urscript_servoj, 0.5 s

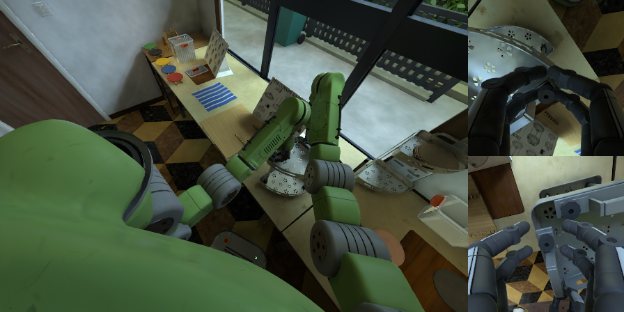R joints -16 46 23 43 120 147 -93, 646 -34 336, -1 0 -100, -64 -77 1, 38, tips 18 -27 146, 18 27 147, -18 27 147, -18 -27 146. L joints -22 -7 84 38 118 151 69, 495 32 319, 0 0 -100, -34 94 0, 0, tips 18 9 143, 18 -7 142, -18 -17 146, -18 18 146. Torso joints 826. Base. Camera 96 31 899, 47 24 -85, 45 -89 0
servoj([-0.2829, 0.8019, 0.3977, 0.7571, 2.1022, 2.5677, -1.6314]) # right
rq_move(178) # right
set_thumb([0.018, -0.027, 0.146]) # right
set_index([0.018, 0.027, 0.147]) # right
set_middle([-0.018, 0.027, 0.147]) # right
set_ring([-0.018, -0.027, 0.146]) # right
servoj([-0.3804, -0.1297, 1.4607, 0.6599, 2.0528, 2.6341, 1.2122]) # left
rq_move(255) # left
set_thumb([0.018, 0.009, 0.143]) # left
set_index([0.018, -0.007, 0.142]) # left
set_middle([-0.018, -0.017, 0.146]) # left
set_ring([-0.018, 0.018, 0.146]) # left
set_torso([0.826])
set_base([0.000, 0.000, 0.0000])

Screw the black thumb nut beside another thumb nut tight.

servoj([-0.3168, 0.6845, 0.5574, 0.7455, 2.0425, 2.6395, -1.8749]) # right
rq_move(177) # right
servoj([-0.3810, -0.1310, 1.4626, 0.6602, 2.0522, 2.6347, 1.2116]) # left
rq_move(225) # left
set_thumb([0.018, 0.016, 0.145]) # left
set_index([0.018, -0.016, 0.145]) # left
set_middle([-0.018, -0.015, 0.145]) # left
set_ring([-0.018, 0.015, 0.145]) # left
set_base([0.000, 0.000, 0.0001])
